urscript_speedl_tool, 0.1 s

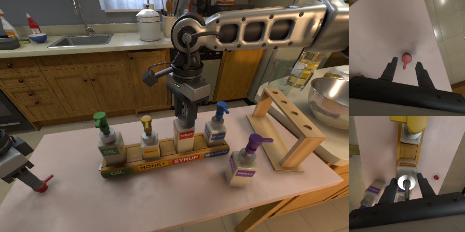R 28 264 308, 0 100 0, -54 0 84, 48. L -373 368 182, 0 100 0, -89 0 46, 44. Base. Camera 425, 0 64 77, 100 0 0

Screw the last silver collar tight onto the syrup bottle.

speedl(in_tool([0.000, 0.000, 0.000, 0.00, -0.01, 0.27]), a=5) # right
rq_move(184) # right
speedl(in_tool([0.000, 0.000, 0.000, 0.00, 0.00, 0.00]), a=5) # left
rq_move(153) # left
set_base([0.000, 0.000, 0.00])
